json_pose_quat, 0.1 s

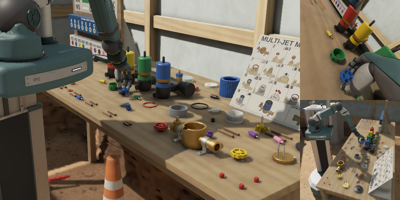R -91 585 24, 0 0 -100, -23 97 0, 39, tips 15 19 125, 24 73 126, 7 73 126. Base. Camera 940 -609 504, -57 76 -32, 80 60 1
{"arm": {"position": [-0.091, 0.585, 0.024], "rotation": [0.001, -0.115, 0.993, 0.000], "gripper": 0.039, "thumb": [0.015, 0.019, 0.125], "index": [0.024, 0.073, 0.126], "middle": [0.007, 0.073, 0.126]}, "base": [0.000, 0.000, 0.000]}

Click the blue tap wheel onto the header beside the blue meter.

{"arm": {"position": [-0.091, 0.585, 0.028], "gripper": 0.023, "thumb": [0.016, 0.034, 0.122], "index": [0.023, 0.066, 0.125], "middle": [0.006, 0.066, 0.124]}}
